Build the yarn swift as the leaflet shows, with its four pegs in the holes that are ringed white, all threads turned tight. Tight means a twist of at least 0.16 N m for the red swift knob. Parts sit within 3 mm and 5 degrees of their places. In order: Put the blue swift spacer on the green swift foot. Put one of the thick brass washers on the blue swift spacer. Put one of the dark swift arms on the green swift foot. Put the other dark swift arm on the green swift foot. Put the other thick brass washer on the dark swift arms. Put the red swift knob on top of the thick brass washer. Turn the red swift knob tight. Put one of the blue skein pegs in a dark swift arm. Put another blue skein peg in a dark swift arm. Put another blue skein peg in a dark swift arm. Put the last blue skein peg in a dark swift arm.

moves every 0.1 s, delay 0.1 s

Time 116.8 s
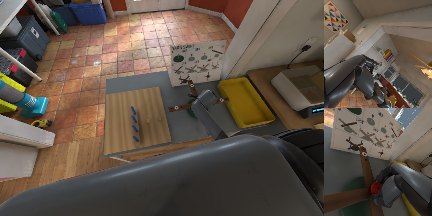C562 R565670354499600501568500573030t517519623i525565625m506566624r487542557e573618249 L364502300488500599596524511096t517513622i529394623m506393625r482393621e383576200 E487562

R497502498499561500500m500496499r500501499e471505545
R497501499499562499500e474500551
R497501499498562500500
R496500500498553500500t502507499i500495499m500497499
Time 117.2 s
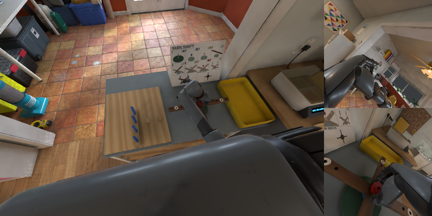C562 R565670354500600501600500492030t516519623i525565624m506566624r486543556e558619267 L364502300488500599596524511096t517513622i529394623m506393625r482393621e382577200 E487562

R495500500498531500500t501502500i500499500m500499500
R496500500499510500500t500499500i500501500m500501500
R498501500t500497500
Rt500497500i500501500m500501500
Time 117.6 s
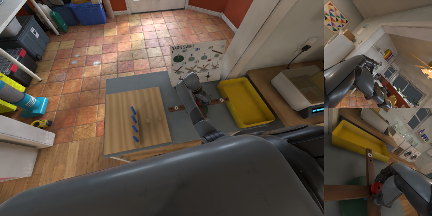C562 R564669353501600500594500465033t517518623i525568625m506569625r486543556e552618273 L364502300489500599596524511096t517513622i529394623m506393625r482393621e383577200 E487562

Rt500496500i500502500m500502500
R497500501500500500500t500493500i501509499m500509499r500499503
Rt500496500i501511499m500511499r500498506
Rt500499500i501511499m500511499r500497507
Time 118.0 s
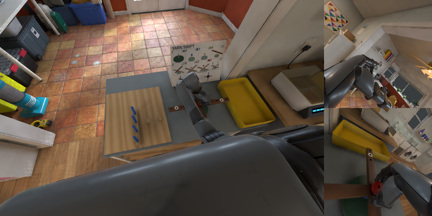C562 R564669354500600500594500465043t517514623i526573625m506574624r487542558e552618274 L364502300489500599596524511096t517513622i529394623m506393625r482393621e383577200 E487562

R501500499t500502500i500504500m500504500r500498506
Ri500499501m500499501r500500505
hold
Ri500498500
